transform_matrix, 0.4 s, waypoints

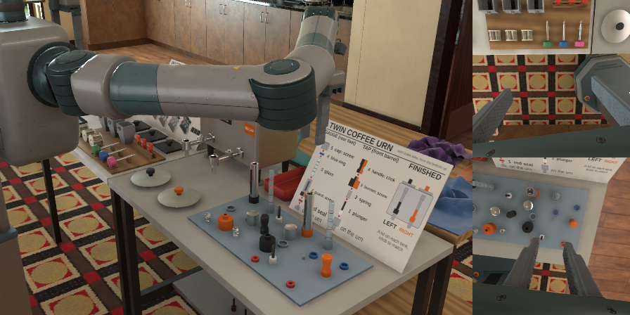R 514 -489 350, 0 0 -100, -15 -99 0, 40. L 420 473 431, 0 0 -100, 0 -100 0, 128. Base. Camera -403 -1150 790, 65 64 -41, 71 -71 1
right matrix: 0.989 -0.148 0.003 0.514 -0.148 -0.989 0.000 -0.489 0.003 0.000 -1.000 0.350; gripper: 0.040
left matrix: 1.000 0.001 -0.002 0.420 0.001 -1.000 -0.001 0.473 -0.002 0.001 -1.000 0.431; gripper: 0.128
base: 0.000 0.000 0.000

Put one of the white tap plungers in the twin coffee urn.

right matrix: 0.989 -0.148 0.004 0.514 -0.148 -0.989 0.001 -0.488 0.003 -0.002 -1.000 0.350
left matrix: 1.000 0.001 -0.002 0.420 0.001 -1.000 0.000 0.473 -0.002 0.000 -1.000 0.431
base: -0.002 0.089 0.002
